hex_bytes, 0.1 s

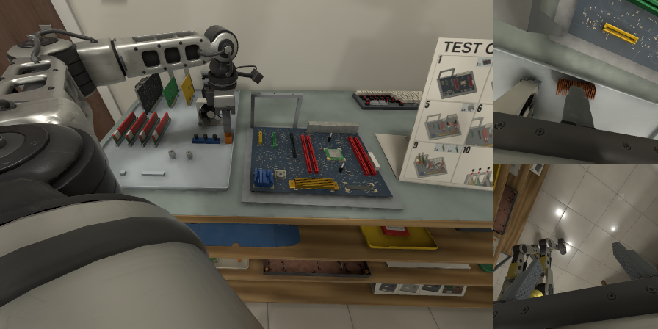R 515 99 -196, 0 100 0, 69 0 -72, 110. L -55 331 485, 0 100 0, 9 0 -100, 0. Base. Head 46 45. Camera 371, 0 70 71, 100 0 0

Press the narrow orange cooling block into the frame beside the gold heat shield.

8008008008008008000007F0808805800800800FFF800800800800800
